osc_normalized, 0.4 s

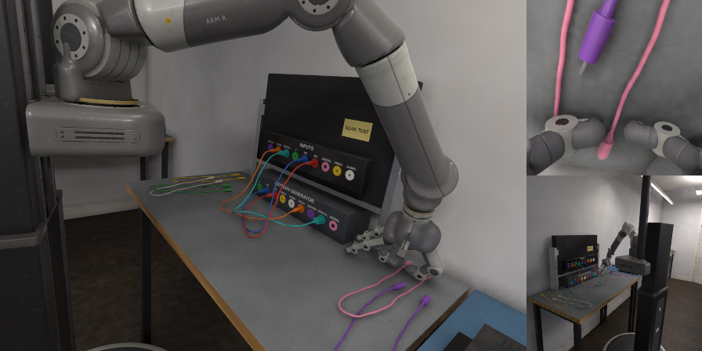R 709 -241 5, 28 18 -94, -44 90 4, 16, tips 0 -20 157, 30 125 156, 0 19 160, -30 123 159. Base. Camera 93 -637 391, 43 85 -28, 90 -42 11

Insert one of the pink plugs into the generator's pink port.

[0.000, 0.000, 0.000, 0.000, 0.000, 0.000, 0.93, 0.000, 0.038, 0.001, 0.000, -0.004, 0.007, 0.000, -0.041, 0.001, 0.000, 0.000, 0.000, 0.000, 0.000, 0.000]
